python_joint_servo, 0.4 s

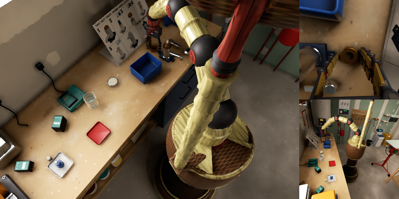R joints 10 48 28 60 1 44 53, 731 -126 923, -1 1 -100, 90 44 0, 66. Torso joints 383. Base. Camera -136 375 2048, 42 -22 -88, -50 -87 -2
arm.servo_j([0.182, 0.839, 0.489, 1.055, 0.011, 0.763, 0.920])
arm.gripper.move(0.066)
torso.move(0.383)
base.move(0.000, 0.000, 0.000)

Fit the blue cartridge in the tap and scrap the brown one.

arm.servo_j([0.184, 0.775, 0.480, 1.088, 0.011, 0.804, 0.936])
arm.gripper.move(0.032)
